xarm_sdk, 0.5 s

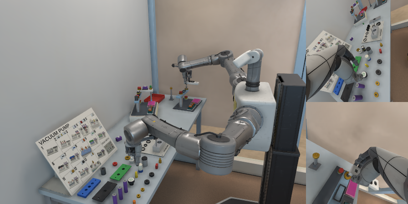R 529 -755 972, -3 1 -100, -19 -98 0, 28, tips 15 28 134, 26 71 135, 7 72 135, -11 47 60. L 545 376 932, 0 0 -100, -59 81 0, 18, tips 15 -27 134, 17 -75 135, 7 -47 80, -11 -44 71. Base. Camera 145 1240 1583, 31 -88 -36, -95 -31 -5
right.set_servo_cartesian([529.1, -755.1, 971.5, -180.0, 1.9, -11.1])
right.set_gripper_position(227)
right.move_thumb(14.8, 27.8, 133.9)
right.move_index(26.2, 71.4, 135.1)
right.move_middle(7.5, 71.9, 135.3)
right.move_ring(-10.7, 47.1, 60.0)
left.set_servo_cartesian([544.9, 376.2, 932.3, 179.9, 0.2, -144.0])
left.set_gripper_position(146)
left.move_thumb(14.6, -26.8, 134.4)
left.move_index(16.7, -74.6, 135.3)
left.move_middle(6.9, -47.0, 79.7)
left.move_ring(-10.9, -43.8, 71.2)
base.move(0.0, 0.0, 0.0)

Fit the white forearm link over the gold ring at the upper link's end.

right.set_servo_cartesian([529.0, -755.8, 964.2, -179.9, 1.9, -12.4])
right.set_gripper_position(108)
right.move_thumb(18.9, 64.8, 118.9)
right.move_index(22.7, 53.1, 128.4)
right.move_middle(5.8, 53.4, 127.1)
right.move_ring(-10.6, 46.5, 60.3)
left.set_gripper_position(149)
left.move_thumb(15.0, -26.8, 134.4)
left.move_index(16.7, -74.8, 136.0)
left.move_middle(6.9, -47.1, 80.0)
left.move_ring(-11.0, -43.7, 71.3)
base.move(0.2, 0.0, 0.0)
